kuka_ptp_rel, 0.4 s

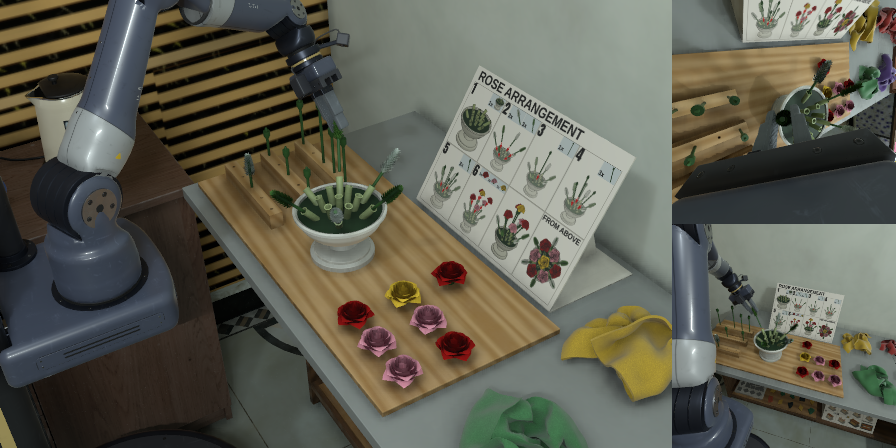R joints -22 41 74 -36 72 27, 570 72 1035, 17 -54 -82, 10 -82 56, 21. Torso joints 543. Base. Camera -77 -1223 1841, 35 73 -58, 88 -47 -6

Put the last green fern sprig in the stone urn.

PTP_REL {A1 0.62, A2 0.01, A3 1.77, A4 -0.49, A5 -1.76, A6 0.65}
GRIP(0.0)
